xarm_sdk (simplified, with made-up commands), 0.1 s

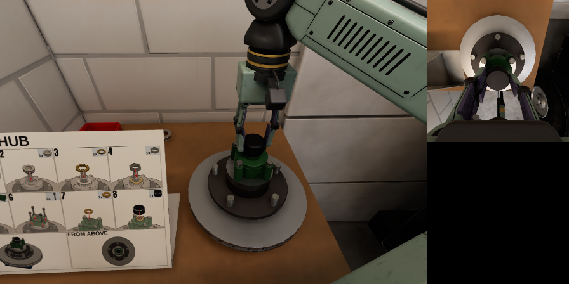R 563 -58 232, 0 0 -100, 9 -100 0, 45. Base. Camera 241 6 489, 76 5 -64, 7 -100 0
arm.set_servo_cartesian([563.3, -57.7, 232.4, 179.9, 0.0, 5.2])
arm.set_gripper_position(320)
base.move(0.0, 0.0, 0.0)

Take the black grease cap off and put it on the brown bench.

arm.set_servo_cartesian([569.5, -58.7, 247.3, 179.9, 0.0, 5.9])
arm.set_gripper_position(226)
base.move(-0.1, 0.0, 0.0)
